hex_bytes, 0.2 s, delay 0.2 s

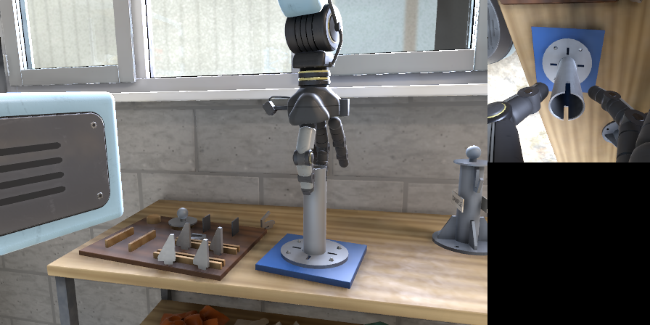R 135 167 736, 1 100 0, 45 -1 89, 59, tips 0 -42 176, 30 124 157, 0 40 178, -30 123 159. Camera 340, 0 18 98, 100 2 0

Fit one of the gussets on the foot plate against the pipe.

8367F66DB8077E58009E7800800800800800800800800800800800800
